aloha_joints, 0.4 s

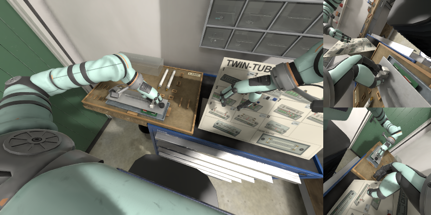R joints 107 81 -92 126 141 -53 -15, 359 -125 1144, 0 0 -100, 10 100 0, 32, tips 12 17 104, 20 62 105, 5 62 105. L joints 45 73 -37 132 111 -69 -16, 360 155 1051, 24 -3 -97, 6 100 -2, 8, tips 12 -28 104, 18 -49 104, 4 -49 105. Torso joints 312. Base. Head 18 52. Camera 95 24 1430, 54 19 -82, 31 -95 -2
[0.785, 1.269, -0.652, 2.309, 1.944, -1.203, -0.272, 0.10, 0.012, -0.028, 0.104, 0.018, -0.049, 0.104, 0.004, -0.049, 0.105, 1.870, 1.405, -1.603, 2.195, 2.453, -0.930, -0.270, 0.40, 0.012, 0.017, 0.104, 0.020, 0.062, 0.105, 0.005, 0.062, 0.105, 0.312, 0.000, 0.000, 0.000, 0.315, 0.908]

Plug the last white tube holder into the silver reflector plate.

[0.781, 1.269, -0.652, 2.311, 1.941, -1.200, -0.273, 0.13, 0.012, -0.027, 0.104, 0.018, -0.051, 0.105, 0.004, -0.051, 0.105, 1.870, 1.405, -1.604, 2.197, 2.451, -0.928, -0.269, 0.41, 0.013, 0.017, 0.104, 0.020, 0.062, 0.105, 0.005, 0.061, 0.105, 0.312, 0.000, 0.000, 0.000, 0.314, 0.908]
